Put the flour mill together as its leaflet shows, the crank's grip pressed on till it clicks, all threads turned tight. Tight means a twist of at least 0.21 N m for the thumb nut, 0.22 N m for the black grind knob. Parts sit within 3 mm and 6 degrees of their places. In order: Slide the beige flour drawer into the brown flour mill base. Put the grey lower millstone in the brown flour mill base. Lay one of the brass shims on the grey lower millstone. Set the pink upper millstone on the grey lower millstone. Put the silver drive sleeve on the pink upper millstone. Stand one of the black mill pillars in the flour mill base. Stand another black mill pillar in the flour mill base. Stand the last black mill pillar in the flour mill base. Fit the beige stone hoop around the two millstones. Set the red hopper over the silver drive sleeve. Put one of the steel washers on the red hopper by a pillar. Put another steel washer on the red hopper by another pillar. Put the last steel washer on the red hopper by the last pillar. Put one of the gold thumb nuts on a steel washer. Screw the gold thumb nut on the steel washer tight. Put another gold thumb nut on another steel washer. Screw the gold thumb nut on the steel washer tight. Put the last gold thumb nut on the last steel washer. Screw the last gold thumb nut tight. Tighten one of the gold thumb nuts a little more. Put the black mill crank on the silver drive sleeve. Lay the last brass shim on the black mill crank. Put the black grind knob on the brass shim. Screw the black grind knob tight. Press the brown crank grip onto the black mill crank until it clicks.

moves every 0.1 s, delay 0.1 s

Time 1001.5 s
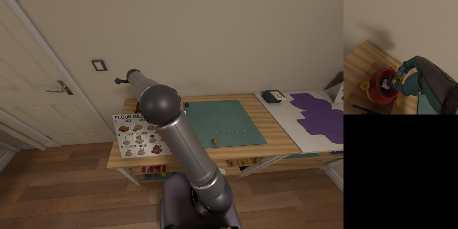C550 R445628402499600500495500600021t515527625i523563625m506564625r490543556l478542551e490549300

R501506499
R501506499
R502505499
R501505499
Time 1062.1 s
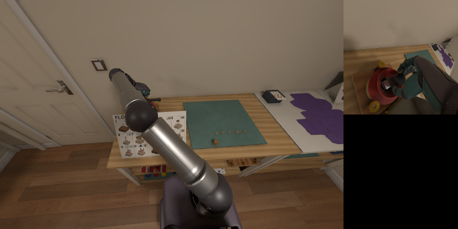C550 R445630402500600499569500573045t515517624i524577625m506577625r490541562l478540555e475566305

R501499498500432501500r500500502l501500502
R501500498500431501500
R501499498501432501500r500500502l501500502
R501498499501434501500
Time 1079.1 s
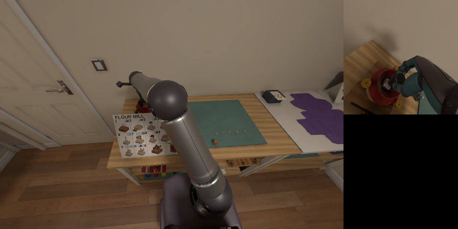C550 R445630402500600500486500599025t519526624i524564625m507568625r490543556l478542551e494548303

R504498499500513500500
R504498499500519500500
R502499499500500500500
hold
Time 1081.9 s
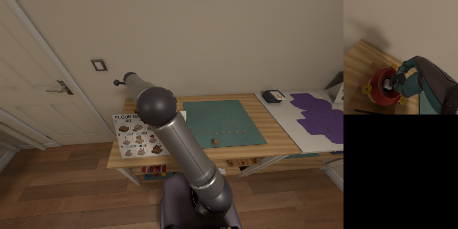C550 R444630402500600501507499600025t514526624i524563625m507569625r490543556l478542551e488551300

hold
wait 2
R501499499500500500500t509529489
hold
hold
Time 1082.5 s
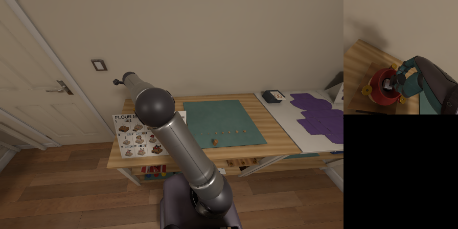C550 R444630402500600501509499600025t513526624i524563625m507569625r490543556l478542551e487551300

hold
R501499499500500500500
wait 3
Rt510528490i498489496m499482493
Rt505514496i499495498m499491497
Rt500499500i500501500m500500501
Rt500498500i500503500m500502500
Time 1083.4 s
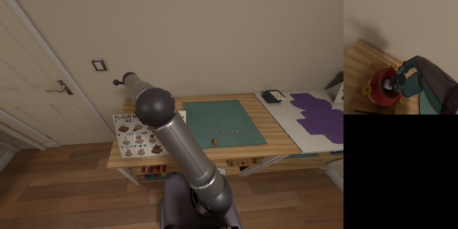C550 R444630402500600501508499600025t514526624i524563625m507569625r490543556l478542551e486551300

Rt500496500i500505500m500504500
Rt501491500i500512500m500510499r500498502l500499502
Ri499512500m500510499r500497504l500499503
Rt501495500i499508500m500504499r500498507l501498506
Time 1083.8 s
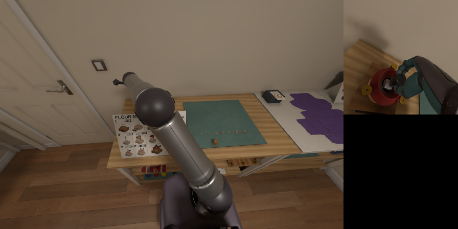C550 R444630402500600501508499600035t513521624i524569625m506573625r490543556l478541551e486551300

Rt501500500m500499500l500500504
R502490499500502500500r500500504l500500502
R503476498t501502500m500500501r500500504l501499504
R509462497t501504500i500499500m500499500
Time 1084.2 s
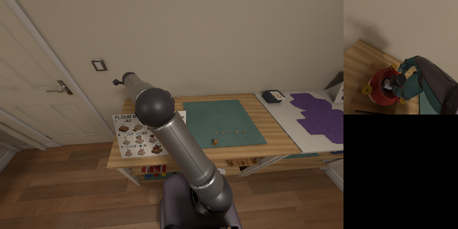C550 R444630402500600501509499600045t515517624i523577625m506577625r490541563l478540556e486551300

R517453494t501514499i500494500m500494499r499500500l501499501
R531461490t500505500i500498500m500497499r500500501l500500501
R545478486t501515497i500492499m500491498r500500498l500501498
R556499483t499494501i500500501m500500501r500500501l500500501
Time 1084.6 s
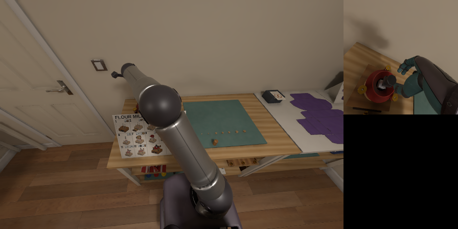C550 R449616400500600501510499599033t515526624i523573625m506574624r490540566l479539559e494544295

R562513481
R563521481500501500500i500503501
R563524480
R563524480
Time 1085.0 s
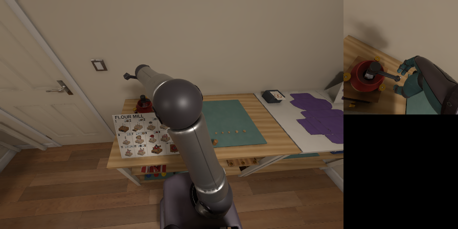C550 R466619396500600501510499599037t515521624i523573626m506573625r490540566l479539559e501539291

R563524480
R564524481
R563525480
R563525481
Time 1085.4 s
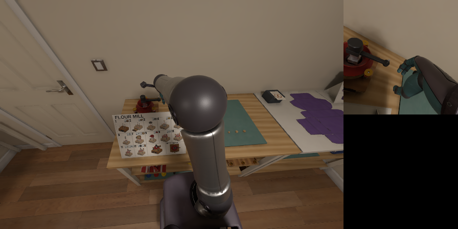C549 R492628390500600501512499599038t514520625i523573626m506573625r490540566l479539559e514536286

R563524480
R563524480499501500500
R563524479
R562525477
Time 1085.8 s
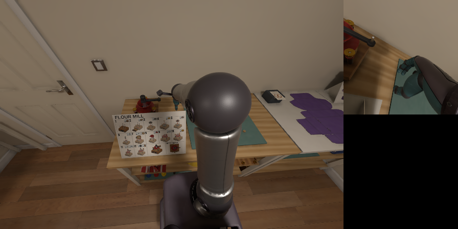C549 R512637384500600501512499599038t514520625i523573626m506573625r490540566l479539559e522534284

R561525475
R559525472
R557524471
R553522470
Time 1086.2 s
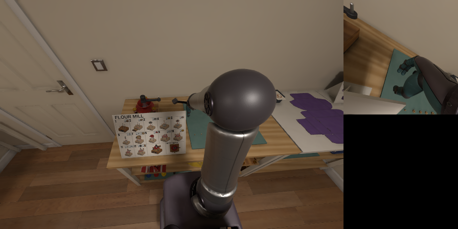C549 R532645376499600500512500599038t514520625i523573626m506573625r490540566l479539559e530532285

R548520470500501499500
R543518471
R541519470
R541519468
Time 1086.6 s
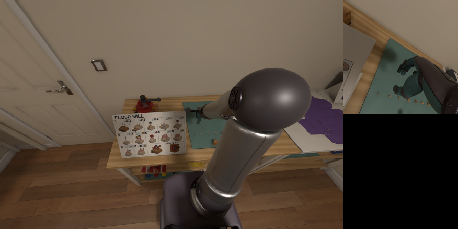C549 R547652367500600500513500599038t514520625i523573626m506573625r490540566l479539559e541532284

R542520464e540503491
R544521459e540504488
R543522456
R542522454
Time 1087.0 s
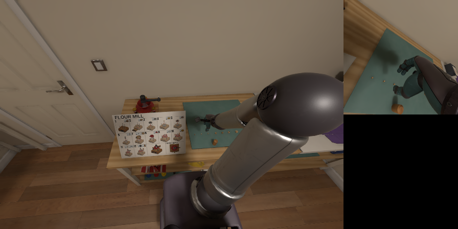C549 R561659356501600500513500599038t514520625i523573626m506573625r490540566l479539559e553533282

R537520458
R530516465
R521511475500501500500
R512506486
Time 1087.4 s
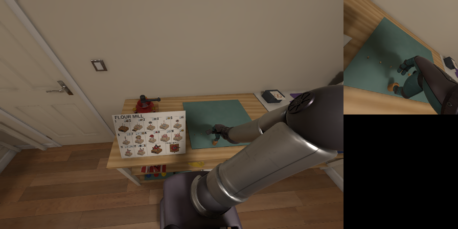C549 R573666343500600500513500599038t514520625i523573626m506573625r490540566l479539559e565535277

hold
hold
hold
hold
hold
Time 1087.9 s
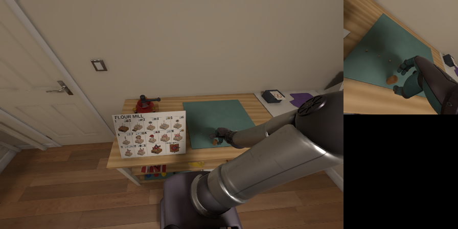C549 R576667340500600500514500599038t514520625i523573626m506573625r490540566l479539559e568536276

hold
hold
R501500500
hold
hold
R500500499
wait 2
R499506501500499500500
R499513503
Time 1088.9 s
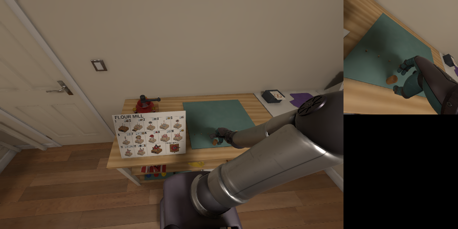C549 R576667340500600500514500599038t514520625i523573626m506573625r490540566l479539559e568536276

R498519504
R499520503501499500500
R499519502
R500516500
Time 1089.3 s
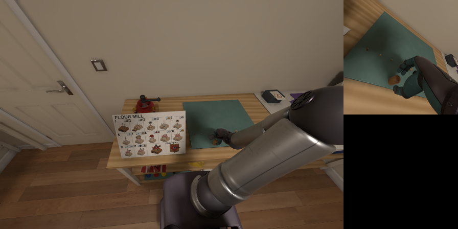C549 R576672341500600500513500599038t514520625i523573626m506573625r490540566l479539559e571538282

R500511500
hold
R500502499
Rt501505500i500495500m500496500
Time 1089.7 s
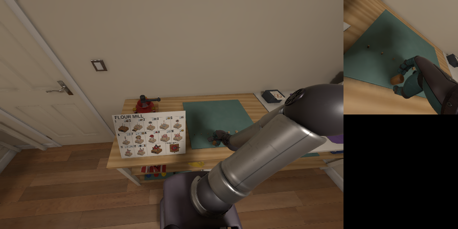C549 R576677341500600501512499599038t514520625i523573626m506573625r490540566l479539559e574541287

Rt501507500i500494500m500495500
Ri500494500m500494500
Rt500505500i500493500m500494500
Rt500505500i500494500m500494500
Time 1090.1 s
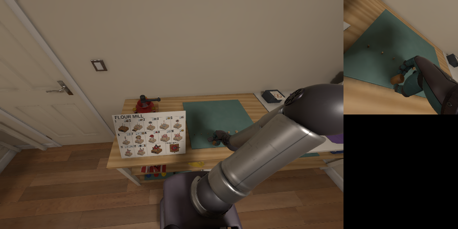C549 R576677341500600501512499599027t515526625i523568626m506569626r490540566l479539559e574541288

Rt500505500i500493500m500494500
Rt500500499i500498500m500494500
Rt500505499i500496499m500498499
Rt501511497i499495498m500497498r500500497l500501498
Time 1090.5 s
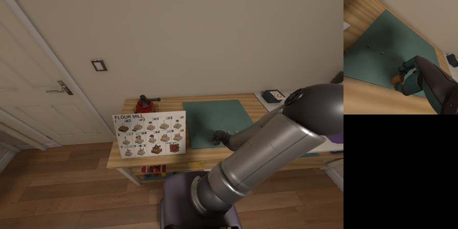C549 R576677341500600501512499599021t515527625i524563626m507563626r490540566l479539559e574541288

Rt501516496i499494498m500496497l501500497
hold
R500497500t501515496i499492498m499493498r500500497l501501498
R500493499l501501498
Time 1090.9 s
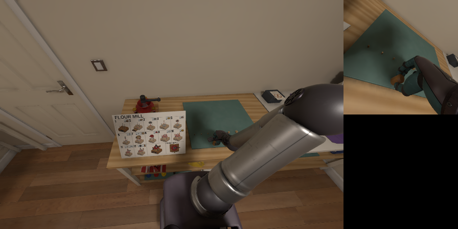C549 R576677341500600501512499599019t515529624i524562626m507564625r490540563l479539557e574541288

R500490499r500500497l500500498
R500489499r500500497l500500498
R500491499
Rm500494497r500501497l500501498
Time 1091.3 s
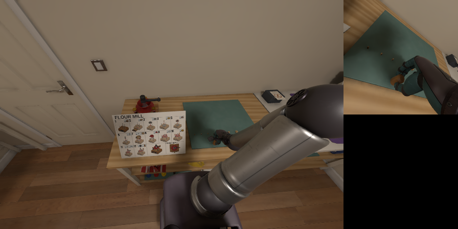C549 R576674341500600501512499599019t515529624i524562626m506563626r490540560l479540554e572540285

hold
hold
R493493511500499500500t502514496r500501498l500501498
R486486524500498500500
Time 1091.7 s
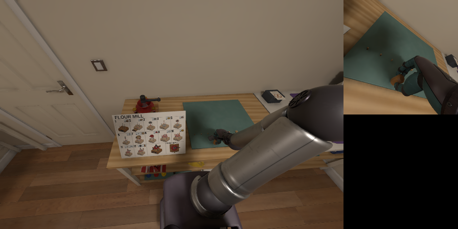C549 R576673341500600501512499599019t515529624i524562626m506563625r490541558l478541553e571539284

R477479539500496500500
R471475547500496500500
R467472552500495501500i498492497r500502499
R465471553500495501500
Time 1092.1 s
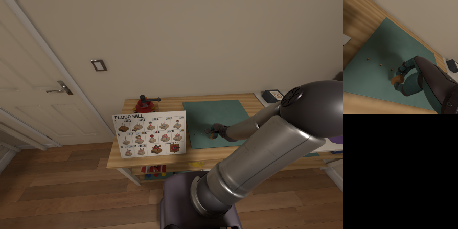C549 R570668351500600500509500600018t515529624i524562626m506563625r490542556l478542551e566537285

R462470551501495501500
R459470548501495500500
R454469543501495500500
R451469539500495500500
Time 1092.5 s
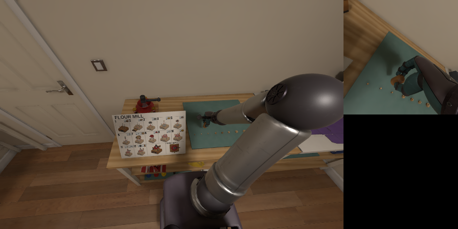C549 R558659368500600501504499600018t516529624i524561625m506563625r490543556l478542551e559536288

R447468533501495501500
R445468529501494501500
R442469525501494501500
R442469523500494500500
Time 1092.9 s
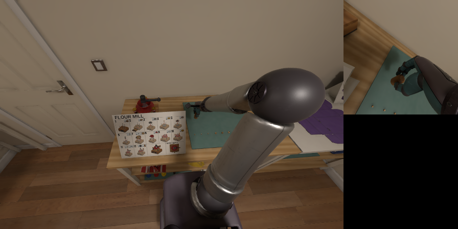C549 R542649380499600501498499600018t516529624i524561625m506563625r490543556l478542551e551535290

R441469522500495500500
R441469522500495500500
R441469522501495501500
R441469522501495501500
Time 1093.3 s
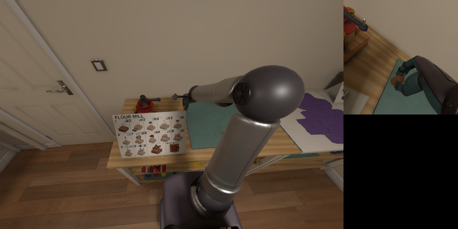C549 R522639388499600501492499600018t516529624i524561625m506563625r490543556l478542551e543534291

R441469521500495501500t500514496
R441469521500494500500
R441469521500494500500
R442470522501494501500
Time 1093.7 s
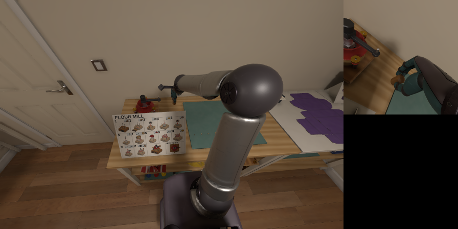C549 R501628396499600501485499599018t515529624i524561625m506563625r490543556l478542551e537536296

R444471521501495501500
R448476519501495501500e486512524
R460489514e489512522
R474502509e491510518
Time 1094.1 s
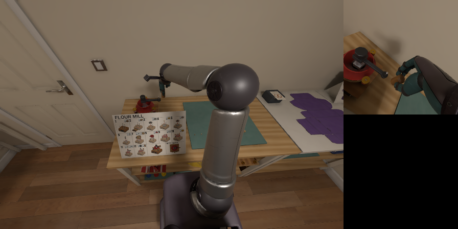C549 R485620402498600501480499598018t515529624i524561625m506563625r490543556l478542551e533538301

R488508504500499500500
hold
hold
hold
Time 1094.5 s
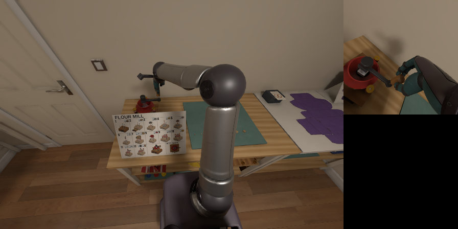C549 R478621404498600501478499598018t515529624i524561625m506563625r490543556l478542551e531541305

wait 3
R502499499
hold
hold
R502500498
R502502498
R502504498
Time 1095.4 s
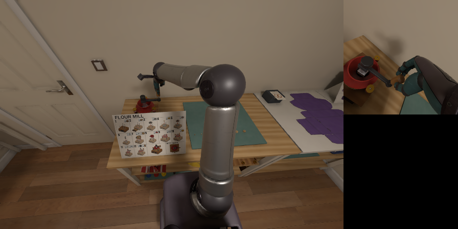C549 R478621404498600501478499597018t515529624i524561625m506563625r490543556l478542551e531541306

R502506499501500499500
R501506499
R501506499
R501506499500500500500
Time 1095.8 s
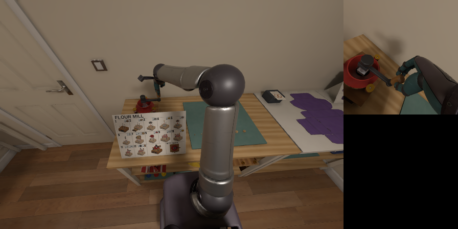C549 R478623404499600501478498597018t515529624i524561625m506563625r490543556l478542551e531541306

R502506499
R501506499
R501506499
R501506499
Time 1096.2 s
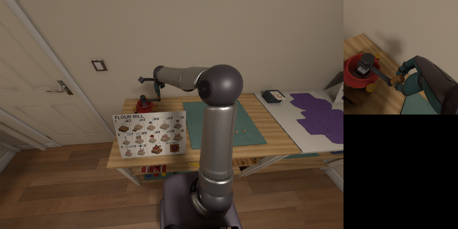C549 R478626404499600501478498597018t515529624i524561625m506563625r490543556l478542551e530542306

R501506499
R501506498
R501507498
R501506499
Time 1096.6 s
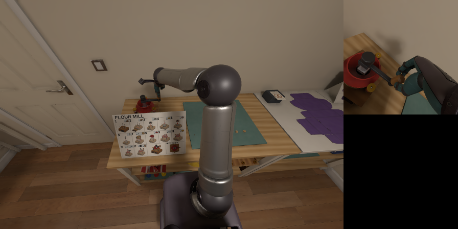C549 R478628404499600501478498597018t515529624i524561625m506563625r490543556l478542551e530542307

hold
R502501499
hold
hold
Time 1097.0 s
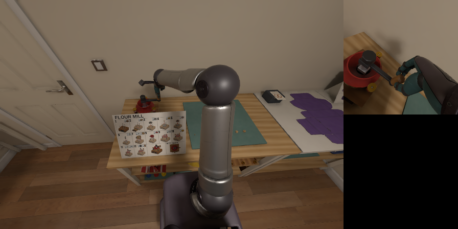C549 R478629404499600501478498597018t515529624i524561625m506563625r490543556l478542551e529542307

Rt502518495i498491497m500492497r499500501
Rt503529488i498485494m500486494r500499501l501500501
Rt505538482i497480492m499482491
Rt505538482
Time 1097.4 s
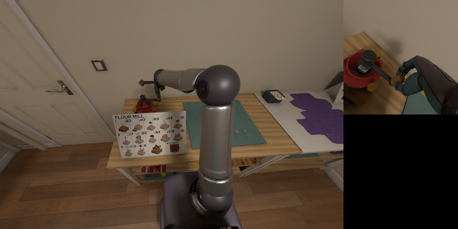C549 R478629404499600501478498597017t515530624i524561625m506563625r490543556l478542551e529542307

Ri496480492m499481491
Rt504536483r499501499l500500499
hold
hold
R501501499
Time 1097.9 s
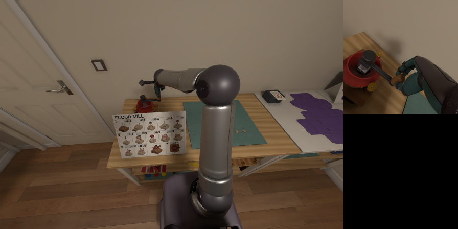C549 R478629404499600501478498597015t515531624i525560625m504563625r490543556l478542551e530542307

R501503499
R501505499
R501507499
R502508499
R502508499
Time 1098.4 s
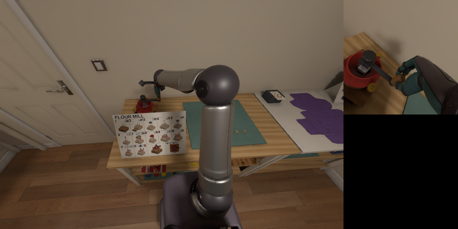C549 R478630405499600502478498597015t515531624i525560625m504563625r490543556l478542551e529542308

R502508499
hold
hold
R502509498
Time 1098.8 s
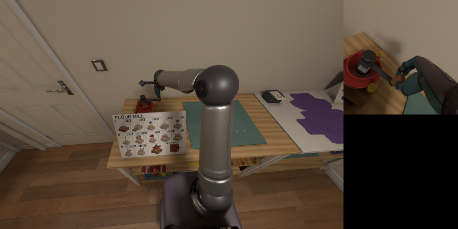C549 R478630405498600502478497597015t515531624i525560625m504563625r490543556l478542551e529542308

hold
R502511498
Rt503536483i495480491m501480491
R502512498
R502512499t505536482i496481492m501482491
hold
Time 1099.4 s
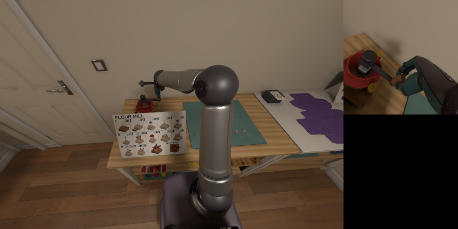C549 R477630405498600503478497597015t514531624i522561625m503563625r490543556l478542551e529542308

hold
hold
R503509499
R503507499
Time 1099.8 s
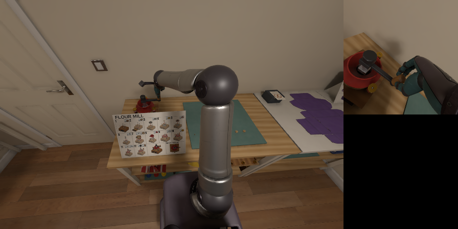C549 R477630405498600503477497597015t515531623i522561625m503562624r490543556l478542551e529543309

R503505499
R503503499
R503502499
R503501499
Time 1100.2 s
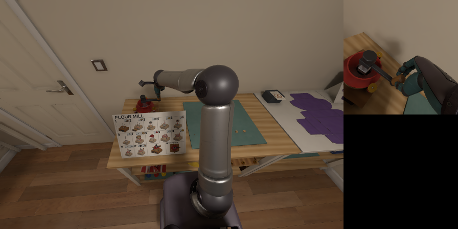C549 R477630405498600502477498597015t515531623i522561625m503562624r490543556l478542551e529542308

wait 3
R503501498
R503500498
hold
R503499499
hold
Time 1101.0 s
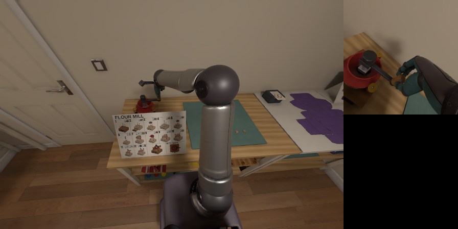C550 R471629405499600501477498597015t516531624i522561625m503562624r490543556l478542551e524541308

R503498499
hold
hold
hold
hold
hold
Rt503536483
hold
hold
hold
hold
hold
hold
R501499499500500500500
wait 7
Rt501527490i499486495m502487495
Rt500508498i500496499m501496499
Rt500499500i500501500m500501500
Rt500497500i499504500m499503500
Rt500495500i499506500m499505500
